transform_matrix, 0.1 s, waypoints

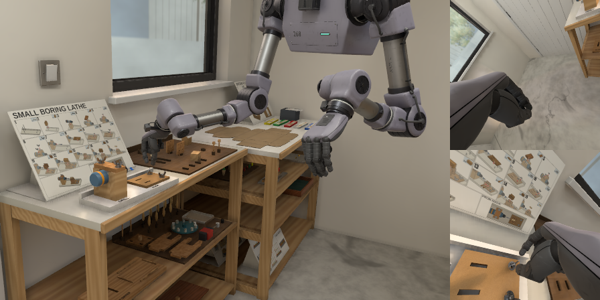R 481 -347 80, 0 -3 -100, 8 -100 2, 8, tips 15 30 125, 22 62 126, 5 43 74, -11 40 66, -27 37 59. L 345 322 213, -3 16 -99, -100 5 4, 0, tips 14 -41 123, 21 -51 125, 5 -50 125, -11 -51 122, -29 -52 109. Base. Camera 1063 962 493, -55 -80 -25, -83 56 4
right matrix: 0.997 0.082 0.001 0.481 0.082 -0.996 -0.025 -0.347 -0.002 0.025 -1.000 0.080; gripper: 0.008; thumb: 0.015 0.030 0.125; index: 0.022 0.062 0.126; middle: 0.005 0.043 0.074; ring: -0.011 0.040 0.066; little: -0.027 0.037 0.059
left matrix: -0.058 -0.998 -0.032 0.345 -0.985 0.052 0.162 0.322 -0.160 0.041 -0.986 0.213; gripper: 0.000; thumb: 0.014 -0.041 0.123; index: 0.021 -0.051 0.125; middle: 0.005 -0.050 0.125; ring: -0.011 -0.051 0.122; little: -0.029 -0.052 0.109
base: 0.000 0.000 0.000

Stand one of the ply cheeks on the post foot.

right matrix: 0.997 0.079 0.000 0.481 0.079 -0.997 -0.026 -0.347 -0.002 0.026 -1.000 0.079; gripper: 0.018; thumb: 0.015 0.020 0.126; index: 0.023 0.075 0.128; middle: 0.005 0.046 0.088; ring: -0.011 0.040 0.065; little: -0.027 0.037 0.060
left matrix: -0.058 -0.998 -0.031 0.346 -0.985 0.052 0.162 0.322 -0.160 0.040 -0.986 0.213; thumb: 0.015 -0.044 0.123; index: 0.021 -0.048 0.124; middle: 0.005 -0.049 0.125
base: 0.000 0.000 0.001
